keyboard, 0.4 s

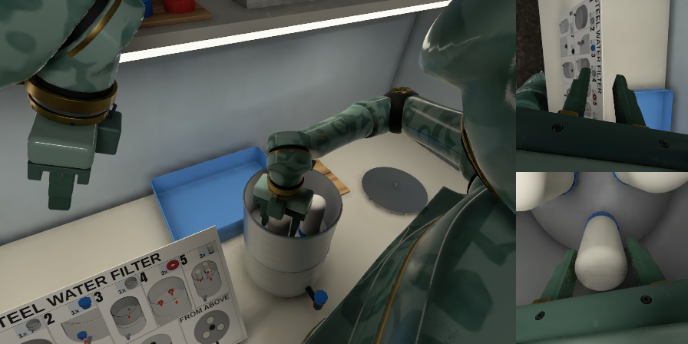R 65 550 403, 0 100 0, 90 0 -44, 57. L -219 263 241, -42 91 -3, -26 -9 96, 28. Base. Camera 784, 2 69 72, 100 -3 0

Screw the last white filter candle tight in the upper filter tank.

R> q3 x13
